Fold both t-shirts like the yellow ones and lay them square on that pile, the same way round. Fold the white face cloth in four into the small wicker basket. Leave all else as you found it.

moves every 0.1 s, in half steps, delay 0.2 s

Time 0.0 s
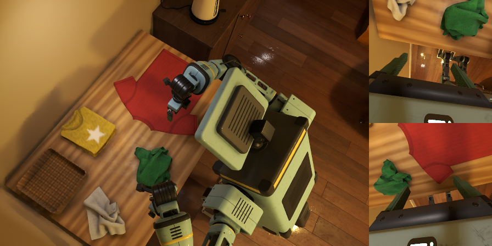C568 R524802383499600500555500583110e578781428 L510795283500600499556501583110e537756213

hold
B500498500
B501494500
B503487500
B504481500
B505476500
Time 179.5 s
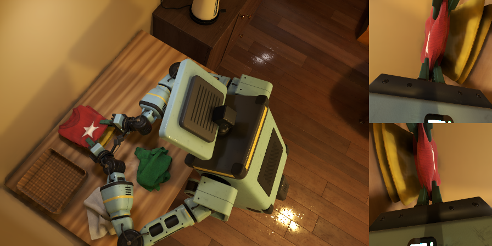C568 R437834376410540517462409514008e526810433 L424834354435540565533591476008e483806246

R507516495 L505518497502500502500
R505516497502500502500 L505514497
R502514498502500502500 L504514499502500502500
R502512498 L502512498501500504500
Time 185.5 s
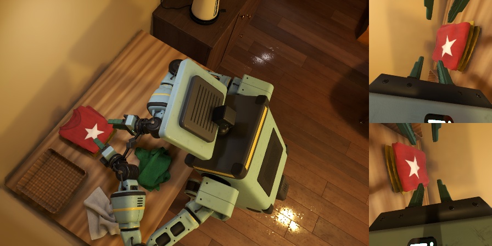C568 R451810367409537518465407512034e524800430 L439810345434537566530593478035e490798234

R500500500
B496499497
B485496488
B470492477
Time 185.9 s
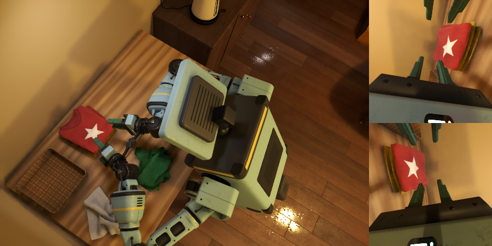C568 R451809367409537518465407512034e524800430 L439810345434537566530593478035e490798235

B457489466
B448487460
B446487457
B449488460
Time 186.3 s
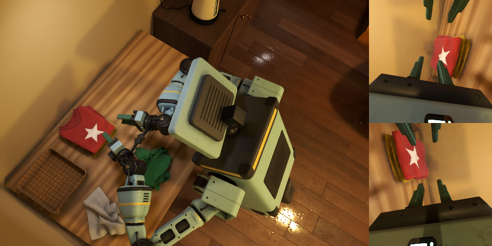C568 R465810374410537524466407515034e541800433 L451810353438537570528593476035e495798240

B457489466
B470492476
B485496487
hold
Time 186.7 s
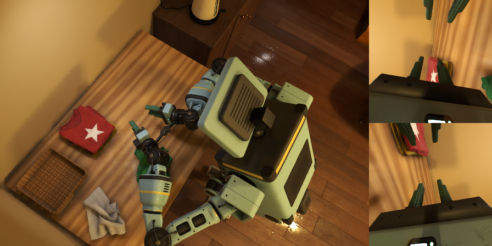C568 R493809386413536534468407518034e576800435 L477809367447537576525593473035e507798249

hold
hold
hold
hold
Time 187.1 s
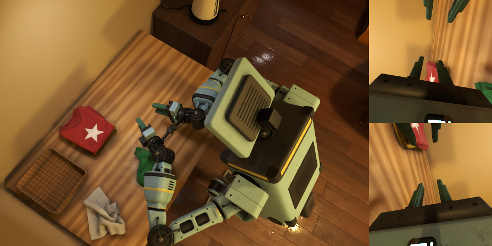C568 R497810388414537536468407519034e582800435 L481810369449537578525593472035e508798251

hold
hold
R513502496501488496504 L497500485497498493500
R526504493503476494500 L493498470492498488500
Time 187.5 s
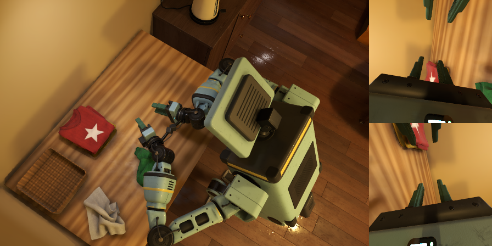C568 R498809388414537536468407519034e582800435 L481810369449537578525593472035e508798251

R530508492503472493500 L491496464490498486500
R529510489503472493500 L491498464491496484500
R527512487502472492500 L489500463491496484500
R527514487502472492500 L491500464491496484500
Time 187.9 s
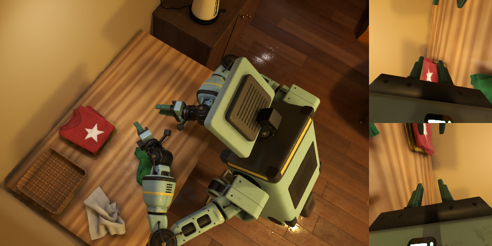C568 R503811386411540522462408511038e586800441 L479809363451545575533589468035e510796247

R527516485503472493500 L493498464489496486500
R526516483503472493504 L492498466489496486500
R526518483503472493500 L491498464491496484500
R525520484503474493500e523498527 L491498464491498484504
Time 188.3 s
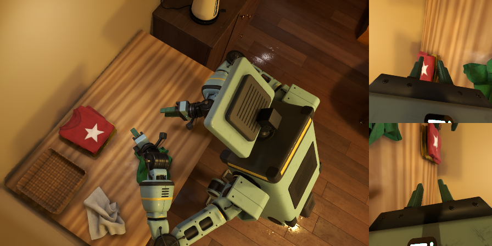C568 R509813383410544505456410501039e591801448 L477809355454556569544582463035e513794244

R524522482502474492500e521496520 L491498464491498484500
R524520480502472492500 L491498464490496486497
R524520482503472493500 L493498464490496486500
R526524483503472493500 L493500464491496484500
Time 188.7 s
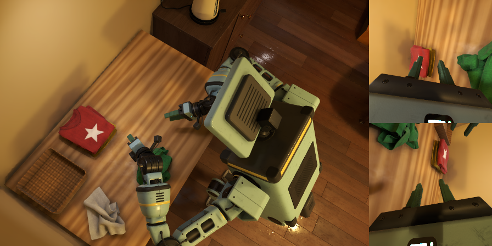C568 R514818379414549488452413490042e596801453 L475808347460565564554574459039e514792241

R524524480503472493500 L491498464491496484500
R524524480502472492500 L491498464490496486500
R522524480502472492500 L493496464490496486500
R521526476503470493500 L493496464491496484500
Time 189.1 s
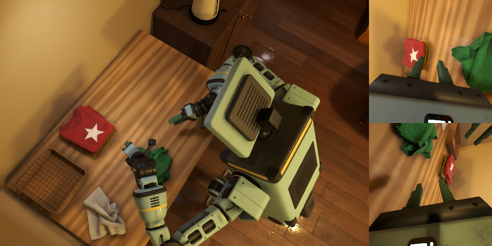C568 R519823375421554472451416477042e600802457 L473808340466574559563564455036e516791239

R516528470503470493500 L493498464491496484504
R515534466503470493500 L493500462491496484500
R512536459503470493500 L493498462490498486500
R508538457503470493500 L493496464490498486500
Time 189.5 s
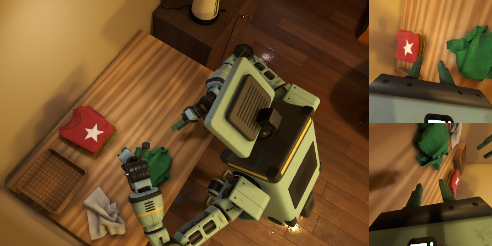C568 R523829369432559457453419464042e602801458 L472808332474581552571553453040e516791239

R507540452503472493500 L493496464490496486500
R505542452503472493500e472500474 L493496464489496484500
R505544450502470490500e469500470 L493498464489496484503
R503540454502472492500e470504468 L492498466490496486500e500490502
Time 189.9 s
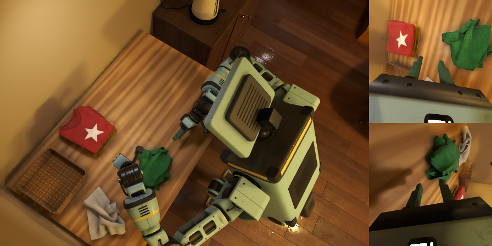C568 R525837359446564445458423452042e598802455 L470807324482587546577542451040e516790239

R502524470503482496500 L496498479
R502508490 L499498494498500498495
hold
hold
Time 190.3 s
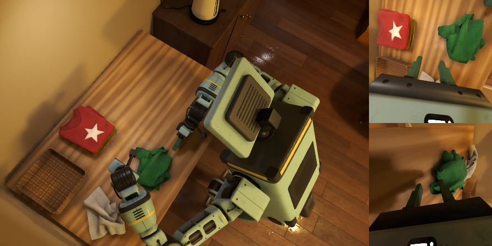C568 R525844351458567438463426444042e592802449 L469806318488590541581533451043e516788239

hold
hold
hold
R489508484500500500503 L500500500
R476516467500500500506
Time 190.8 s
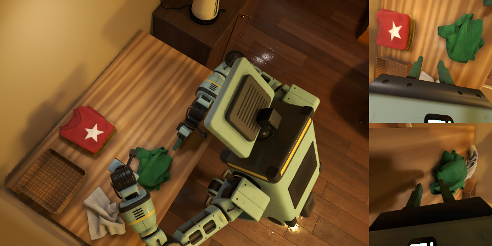C568 R525844351458567438463426444042e592802449 L469806318488591541581533451038e516788240

R473516460
R476510465
R481506470
R483502474
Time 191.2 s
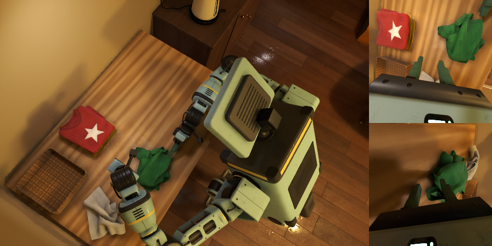C568 R521847345458567438463426444048e588804444 L469806318488591541581533451038e516788240

R483502474
R483502474
R484502477
R488502479
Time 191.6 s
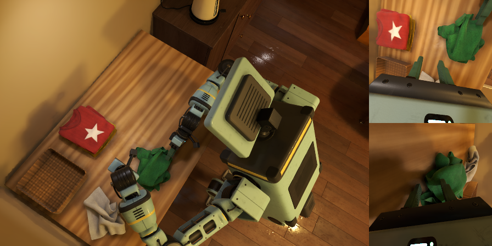C568 R517847339459567439463426444048e584805438 L469806318488591541581533451038e516788240

R489502484
R491502484500500500492
hold
R498504498498500502490
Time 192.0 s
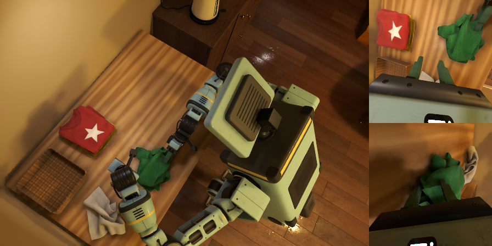C568 R514847335459567439463426444047e581805433 L469806318488591541581533451038e516788240

hold
R501502504500500500490
R502500502500500500490
R502502502500500500493
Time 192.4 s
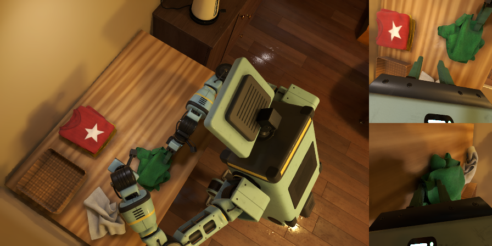C568 R514848335458567438463425445024e581806433 L469806318488591541581533451038e516788240

R502502502
R502502502500500500491
R502502502
R501502504
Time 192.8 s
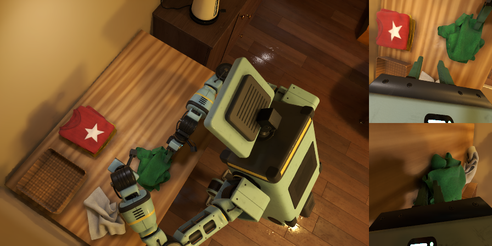C568 R514848335458567438463425445009e581806433 L469806318488591541581533451038e516788240

R501502504
R502502502
Re500494500
hold
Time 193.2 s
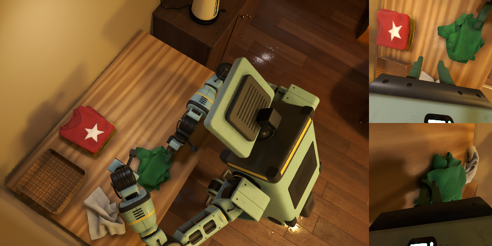C568 R515848336458567438463425445008e581807434 L469806318488591541581533451038e516788240

hold
hold
hold
R500498500
R500488500
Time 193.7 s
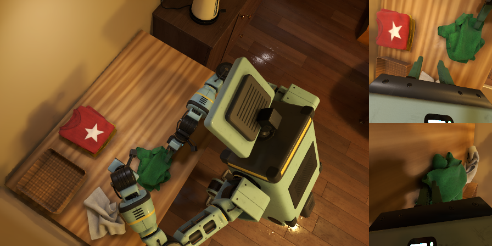C568 R515848336458567438463425445008e581806434 L469806318488591541581533451038e516788240

R502474502
R501468504
R501468504
R504466503
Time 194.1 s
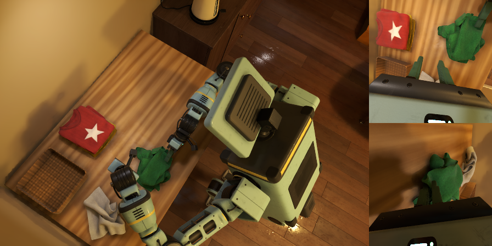C568 R515845336458567438463425445008e581804434 L469806318488591541581533451038e516788239

R505464505
R505464507
R503464507
R505462507e503472507
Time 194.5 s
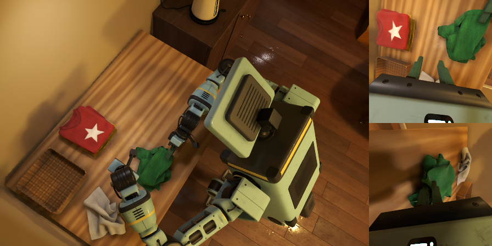C568 R516837338458567438463425445008e582801435 L469806318488591541581533451038e516788239

R504460509
R504458509500500498500
R506458509502500498500
R508460512504500499500
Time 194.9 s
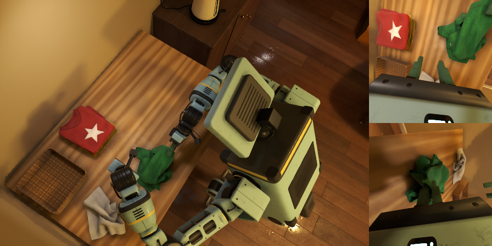C568 R517829339458567438463426445008e583795437 L469806318488591541581533451038e516788240

R508458514502500498500
R507456516503500496500
R507454518
R508454520502500498500e510470510
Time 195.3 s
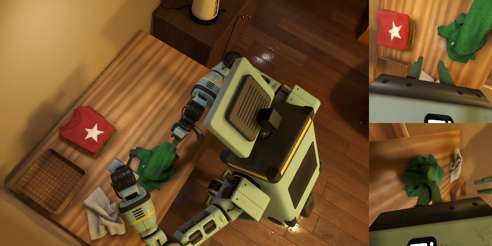C568 R518820342459569440462427443008e584790439 L469806318488591541581533451038e516788240

R510452520502500498500e511466508
R512450523505500497500e512466510
R512448525
R511450527502500498500
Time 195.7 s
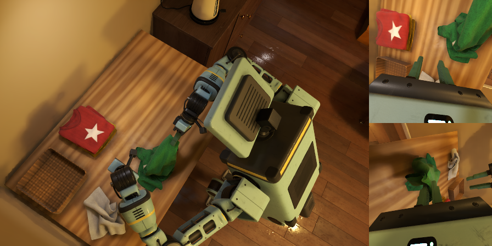C568 R521810346460571441460429442008e586784441 L469806318488591541581533451038e516789240

R511448527502500498500
R511448529502500498500
R513446529503500496500
R512444531503500496500e520468512
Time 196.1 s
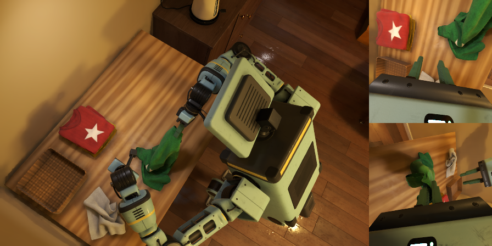C568 R523799352461572443460431440008e589778443 L469806318488591541581533451038e516789240

R513448529
R509466518
hold
hold
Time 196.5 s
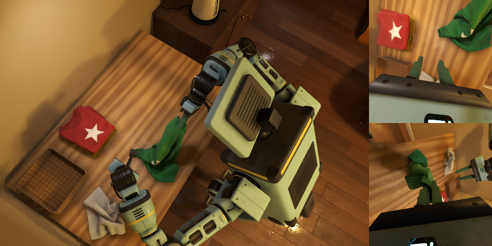C568 R526787358462574444458433439008e593772445 L469806318488591541581533451038e516788240

R498500498502500500500
hold
R500500500
hold
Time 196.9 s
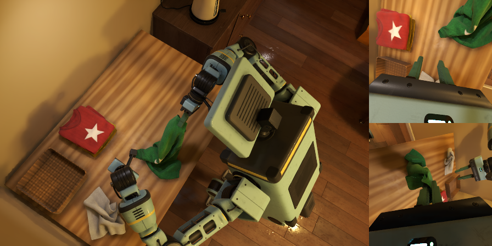C568 R526787358462574445458433438008e593772445 L469806318488591541581533451038e516788240

hold
hold
R500500502
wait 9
R500496498 L500496500
R500488498e487516493 L500486500e497502504
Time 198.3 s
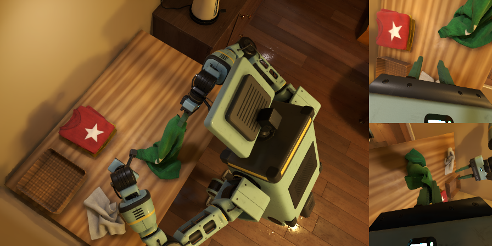C568 R526787359462574445458433438008e593772445 L469806318488591541581533451038e516788240

R500474498e481522490 L500474500e495498507
R500464500e482510486 L500464500e495488507
R500454498e487496485 L500454500e497480507
R500450500e489486484 L502450500502498500500e496476511
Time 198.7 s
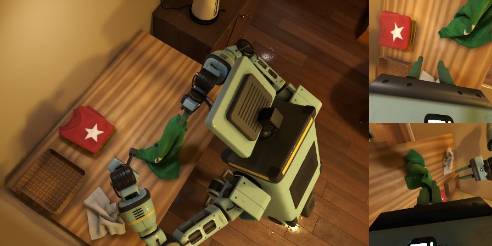C568 R526783358462574445459433438008e591774444 L469802318488591541580533450038e515788240

R500452500e492478486 L500452500e496474509
R500456500e498474489 L500458498500500500500e498470508
R500456498e498470489 L500454500e498466508
R500456498e498470489 L500454500e498466508
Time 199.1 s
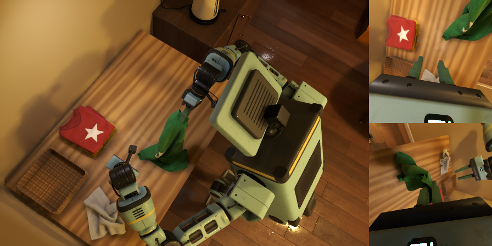C568 R526772358462574445458433438008e589771441 L469791318488590541581533451038e514783243

R500456500502500502500e500470490 L500456500e498466508
R500452500e500468490 L500454500e498464508
R502456500e500468490 L500456500e498466508
R502462500e502472490 L500462500e501470506
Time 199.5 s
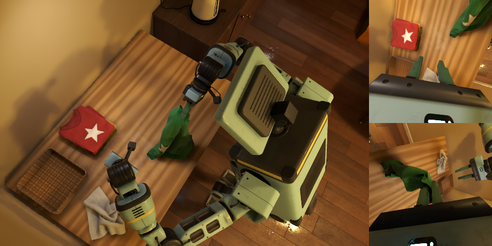C568 R526762358461574445459433438008e589765439 L469781318488590541581533451038e514775244

R500458498e502468490 L500460500e501468506
R500456498e502466488 L500458500e501466506
R500462500e504470491 L500462500e503468505
R500462500e506468489 L500460500e503466505
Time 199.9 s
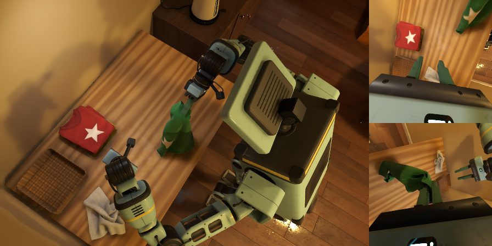C568 R526753358461574445459433438008e589758436 L469772318488590541581533451038e514768246

R500458500e507466487 L500458500e505464507
R500462500e507468485 L500464500e507464505
R498474502e510476488 L500476502e509468504
R498490502498500498500e506492489 Le503486507
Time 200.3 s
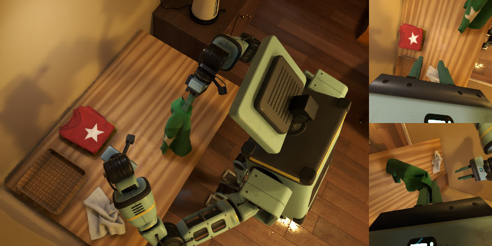C568 R527744358461574445459433438008e590750434 L469763318487590541580534451038e514761247

R498502502e498506491 L500504502498500498500
hold
R500494500
hold
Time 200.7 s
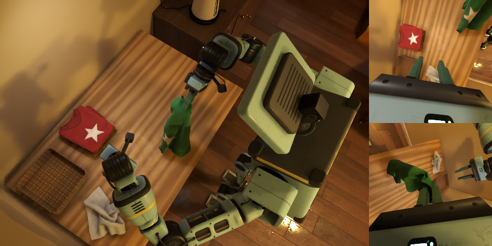C568 R526743359462574445458433439008e591749432 L469762318489591540581532451038e515757248

hold
hold
L498498500
hold
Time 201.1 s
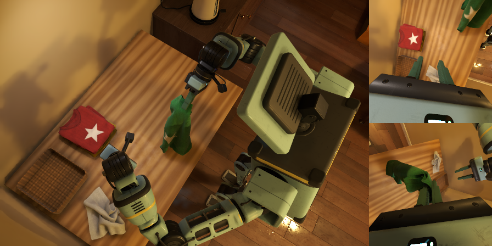C568 R526742359462574445458433439008e591749432 L469761318488591540581532451038e515757249

hold
hold
hold
hold
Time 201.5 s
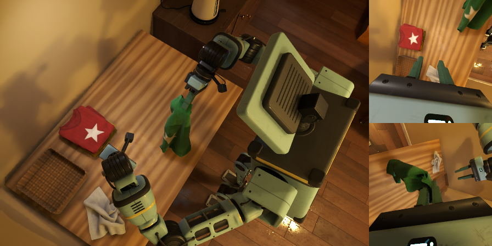C568 R526742358462574445458433439008e591749432 L469761318488591540581532451038e515757249

hold
hold
hold
hold
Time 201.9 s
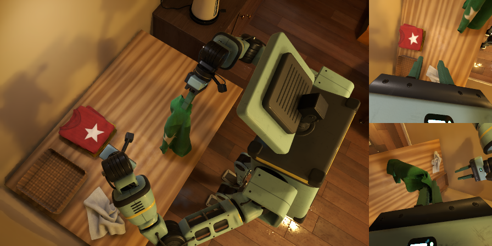C568 R526742359462574445458433439008e591749432 L469761318488591540581532451038e515757249

hold
hold
hold
hold
hold
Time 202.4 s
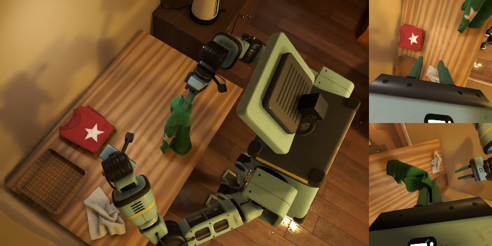C568 R526742358462574445458433439008e591749432 L469761318488591540581532451038e515757249

hold
hold
hold
hold
hold
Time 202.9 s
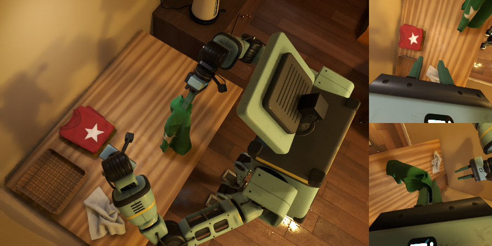C568 R526742358462574445458433439008e591749432 L469761318488591540581532451038e515757249

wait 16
R499500506500504500500 L507500507505498497500
R498500512500508500500 L513500515509498496500
R497500516500510500500 L519502520509498494500
R494500519500514500500 L520502524512498492500
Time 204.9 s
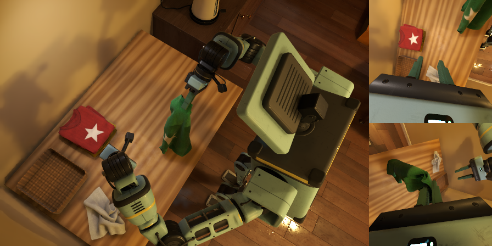C568 R526742359461574445458433439008e591749432 L469761319489590542581532451038e515757249

R494500521500516500500 L521502528514498492500
R495498524500516500500 L525500529516498491505
R495498526500518500500 L529500532516498491500
R493500527500520500500 L530500536518498489500
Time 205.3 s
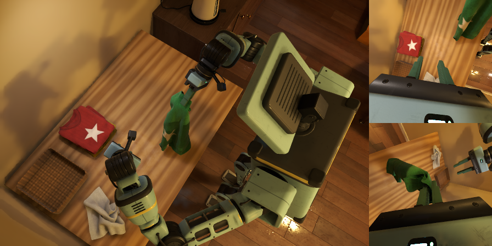C568 R525742363456574449452433443008e592748434 L474762324493587549584532455038e516759248

R492500529500520500500 L531502539519498487500
R494500533500522500500 L531500539521498488506
R493500535500524500500 L535500541523498488505
R493500535500526500500 L536500544523496486500
